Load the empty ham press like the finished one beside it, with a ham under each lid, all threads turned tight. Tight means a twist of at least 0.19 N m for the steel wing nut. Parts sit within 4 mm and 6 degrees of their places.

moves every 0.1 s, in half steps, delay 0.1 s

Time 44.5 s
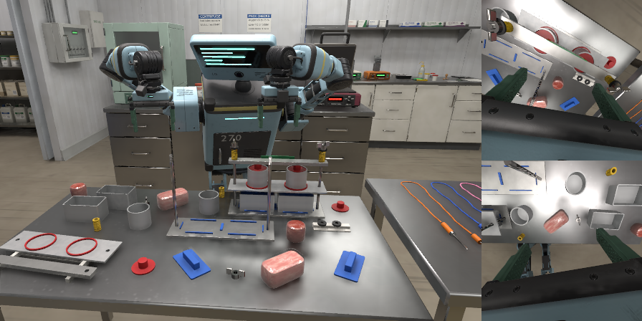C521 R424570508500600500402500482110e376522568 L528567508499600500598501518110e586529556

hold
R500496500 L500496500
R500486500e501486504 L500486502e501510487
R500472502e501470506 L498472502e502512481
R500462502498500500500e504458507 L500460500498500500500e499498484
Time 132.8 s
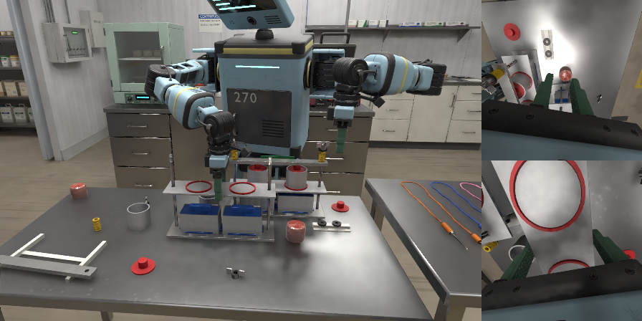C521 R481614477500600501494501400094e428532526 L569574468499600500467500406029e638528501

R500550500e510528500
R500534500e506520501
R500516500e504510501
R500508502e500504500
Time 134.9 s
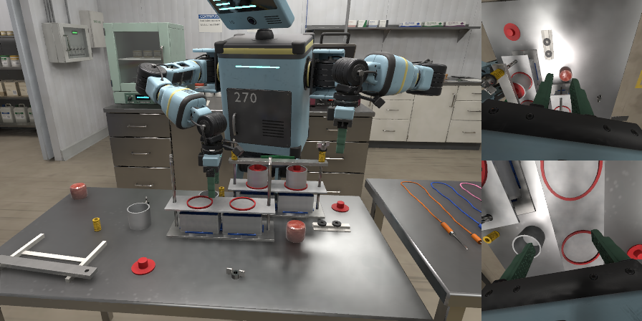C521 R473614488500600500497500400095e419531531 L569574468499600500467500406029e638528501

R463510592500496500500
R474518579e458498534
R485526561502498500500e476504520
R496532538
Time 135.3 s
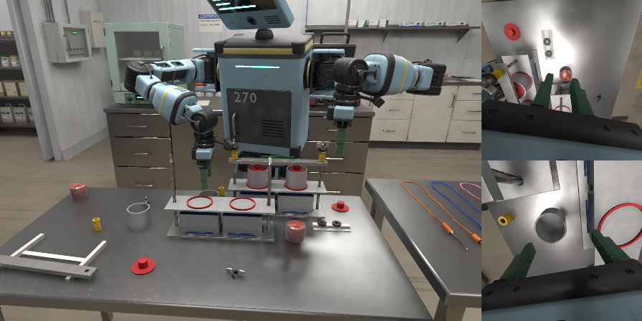C521 R466617507500600499500499400095e404530541 L569574468499600500467500406029e638528501

R500534520
R504532509
R508532507
R505520503
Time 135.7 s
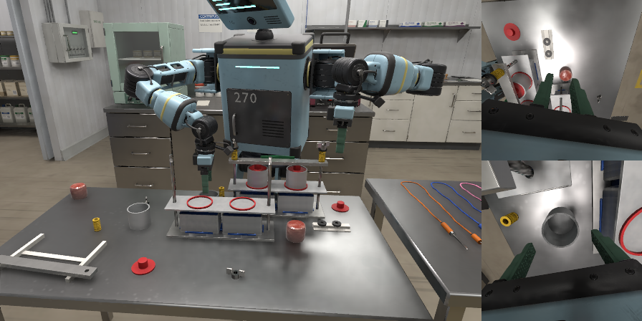C521 R466624510500600500500500400095e404533541 L569574468499600500467500406029e638528501

R502506500
hold
hold
R500510500
R500520500
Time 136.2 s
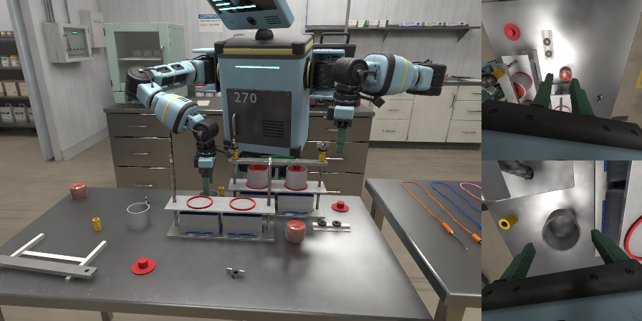C521 R467625511500600500500500400095e405535541 L569574468499600500467500406029e638528501

R500532500
R500536500
R500538500
R500532500
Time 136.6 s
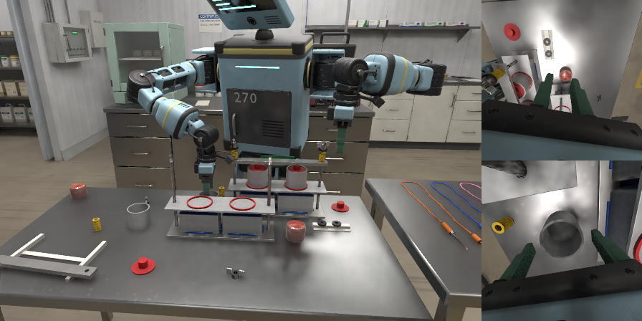C521 R467632510500600500500500400095e406539540 L569574468499600500467500406029e638528501

R500524500
R500514500498500500500
R500508500
hold
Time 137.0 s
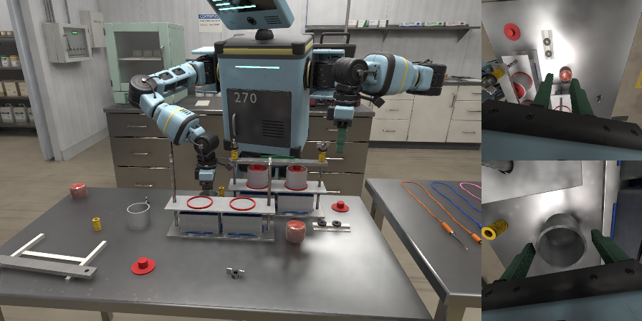C521 R467637510500600500500500400095e407543540 L569574468499600500467500406029e638528501

hold
R500500500500500500465
hold
hold
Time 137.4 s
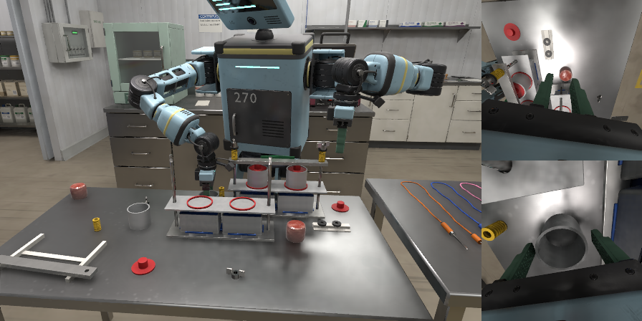C521 R467637510500600500500500400088e407543540 L569574468499600500467500406029e638528501

hold
hold
hold
R500470500e496474499
R498438498
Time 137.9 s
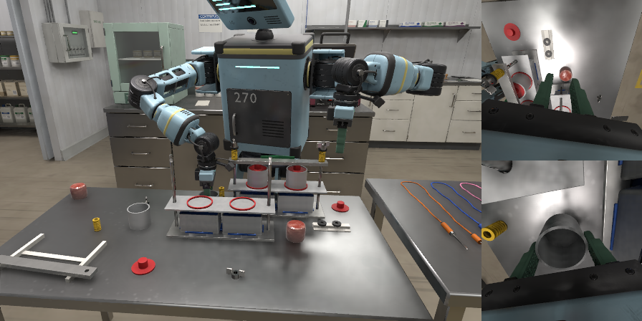C521 R467638511500600500500500400072e407543540 L569574468499600500467500406029e638528501

R496408493
R497394488500498500500
R501392475500496500500
R506406464500496500500e507442494
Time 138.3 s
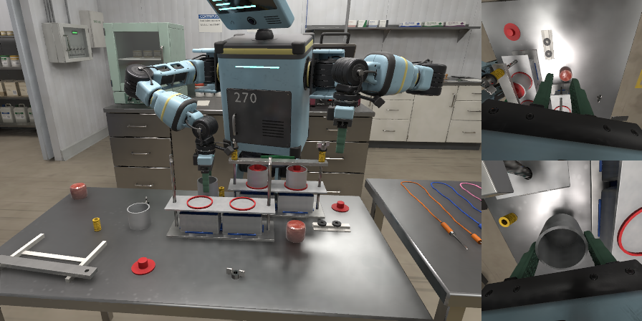C521 R466619509500600499501499400072e404532541 L569574468499600500467500406029e638528501

R516426450500496500500
R525446437500496502500
R535470427
R548490422500498500500
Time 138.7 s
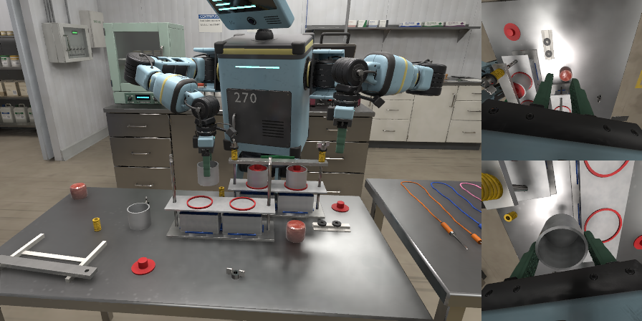C521 R469603499500600500504500400072e408522538 L569574468500600500467500406029e638528501

R566506426
R582514435498502500500e590520452
R587522448498506500500e591520458
R581522460e585522467
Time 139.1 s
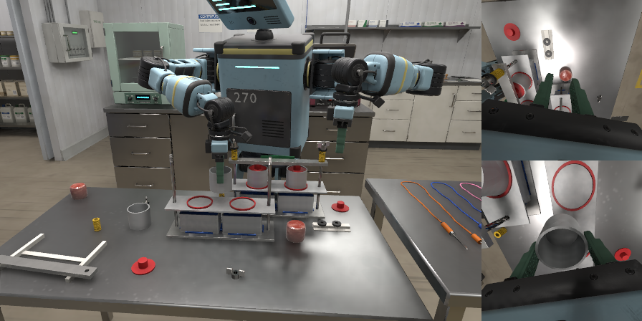C521 R483603483499600500504500400072e425526528 L569574468500600500467500406029e638528501

R561522472500504500500e565522480
R543514480e546516488
R523510491e523510495
R507502496498502498500e506502499
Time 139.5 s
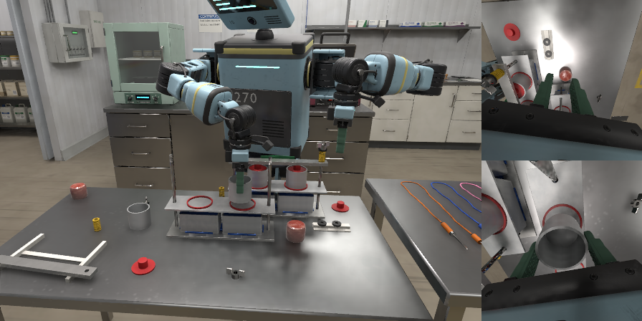C521 R497607476499600500501500400072e440530522 L569574468499600500467500406029e638528501

hold
R498500502500500500500
hold
hold
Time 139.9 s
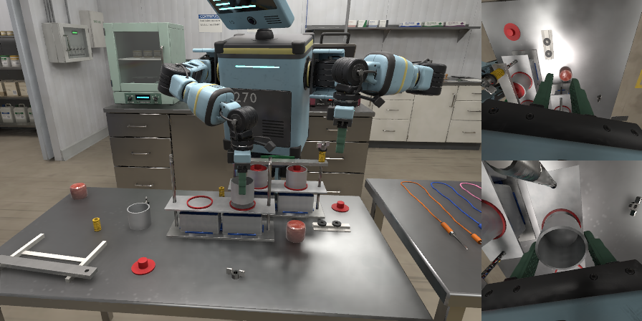C521 R498608476500600500500500400072e441531522 L569574468499600500467500406029e638528501

R500504500
R500510500
R500514500
R500514500
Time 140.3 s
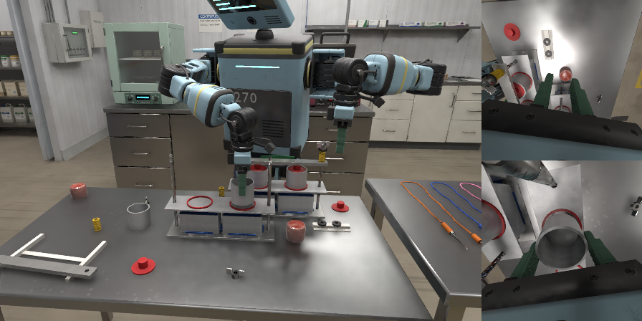C521 R498609476500600500501500400072e441531522 L569574468499600500467500406029e638528501

R500512500
R500510500
hold
hold
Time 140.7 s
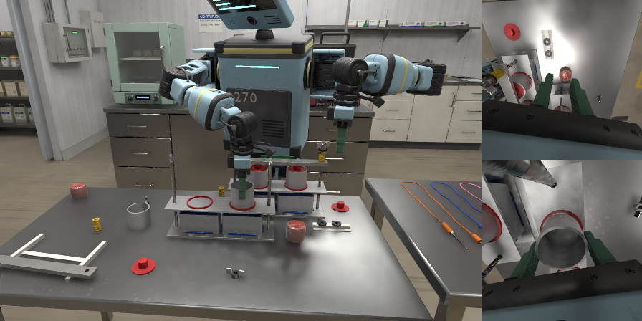C521 R498612476500600500501500400072e441533522 L569574468499600500467500406029e638528501

hold
R500500500500500500513
hold
hold
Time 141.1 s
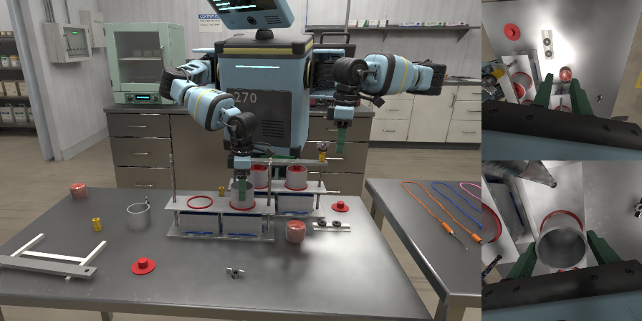C521 R498612476500600500501500400085e441533522 L569574468499600500467500406029e638528501

hold
R500486500
R500460500
R498448500
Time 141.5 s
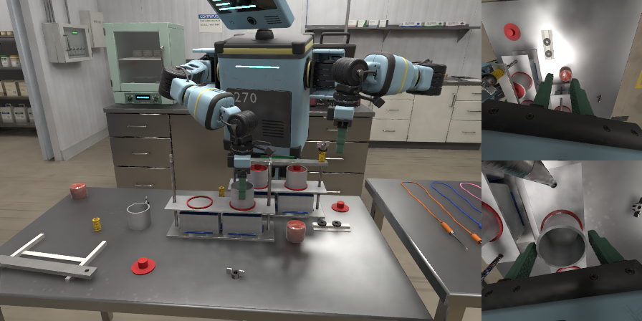C521 R498608476500600500501500400085e440531522 L569574468499600500467500406029e638528501

R494456499
R482470500500502500510
R464478502500506500500e471478508
R437480503500510500500e450476515
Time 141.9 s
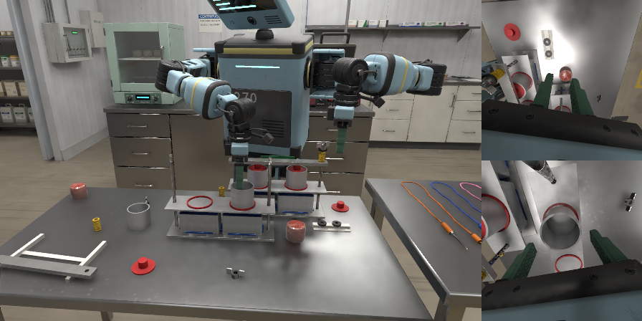C521 R495601476500600499500499400095e438528523 L569574468499600500467500406029e638528501

R407480504500514500500e430480526
R388482504502516500500e419486534
R384478505500516500500e421484540
R387482508500516500500e423488543
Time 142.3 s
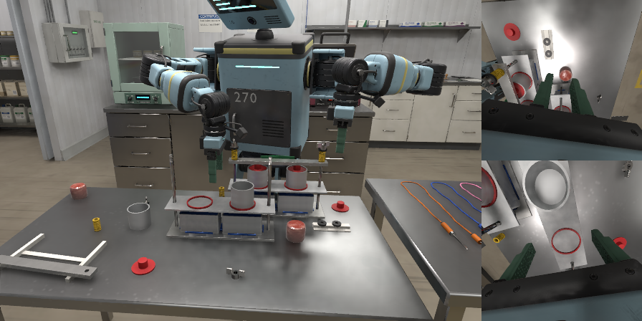C521 R474596476500600499489499401095e424523528 L569574468499600500467500406029e638528501

R387482508500516500500e430488546
R387488508502516500500e437492547
R390494510500516500500e441496548
R392506513500516500500e447504546
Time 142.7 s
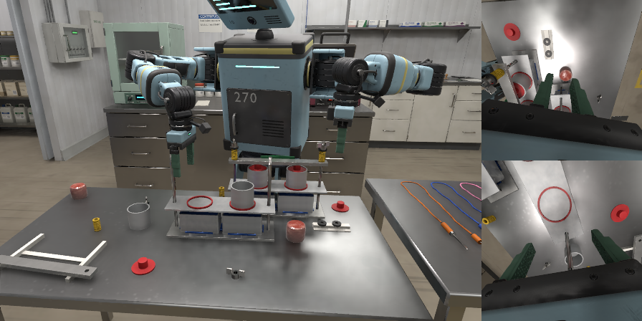C521 R450593479500600500477500403095e408521539 L569574468499600500467500406029e638528501

R397518514500514500500e453510545
R405536517500516502500e461518539
R416552516500516502500e468526532
R425564512500516500500e476532524
